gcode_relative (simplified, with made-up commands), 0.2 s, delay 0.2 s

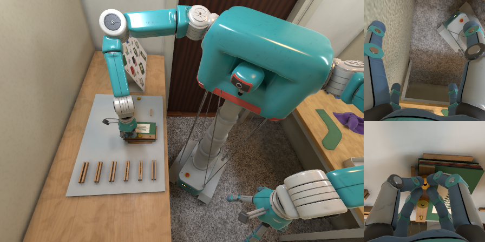R 402 -375 58, 1 -1 -100, -99 13 -1, 10, tips 0 -10 121, 14 0 122, 0 14 122, -12 0 121. L 518 180 298, 0 0 -100, 0 -100 0, 126, tips 0 73 123, 73 0 123, 0 -73 123, -73 0 123. Base. Camera 714 -18 793, -57 -20 -79, -48 87 13

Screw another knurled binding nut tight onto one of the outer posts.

T1 G91 G1 X0.4 Y-0.1 Z-1.1 A0.5 B-0.1 C-23.8 S0.0
T1 M100 (thumb) 0.0 1.0 -0.9
T1 M100 (index) -3.0 0.0 -1.9
T1 M100 (middle) 0.0 -3.0 -2.0
T1 M100 (ring) 3.0 0.0 -0.8
